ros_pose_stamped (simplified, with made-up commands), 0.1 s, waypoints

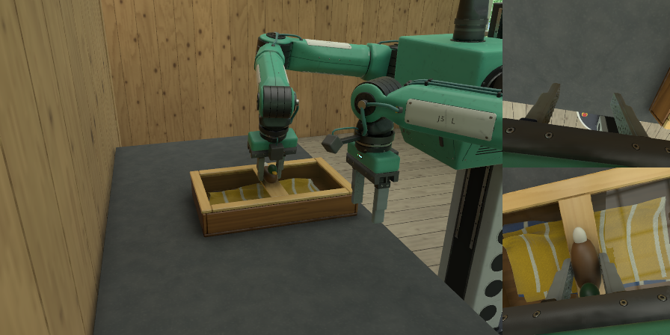R 568 -12 87, -1 -28 -96, -100 3 0, 35. L 465 290 133, 0 0 -100, -1 -100 0, 70. Base. Camera 861 940 522, -23 -89 -39, -97 26 -2
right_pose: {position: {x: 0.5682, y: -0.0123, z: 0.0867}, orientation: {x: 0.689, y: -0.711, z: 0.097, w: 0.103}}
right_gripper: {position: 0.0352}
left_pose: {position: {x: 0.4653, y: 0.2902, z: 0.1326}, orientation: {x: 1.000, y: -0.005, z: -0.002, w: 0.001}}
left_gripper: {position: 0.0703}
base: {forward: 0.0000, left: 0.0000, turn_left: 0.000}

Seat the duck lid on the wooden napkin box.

right_pose: {position: {x: 0.5676, y: -0.0122, z: 0.0848}, orientation: {x: 0.689, y: -0.711, z: 0.096, w: 0.105}}
right_gripper: {position: 0.0752}
left_pose: {position: {x: 0.4656, y: 0.2902, z: 0.1327}, orientation: {x: 1.000, y: -0.005, z: -0.002, w: -0.002}}
base: {forward: -0.0001, left: 0.0009, turn_left: 0.001}
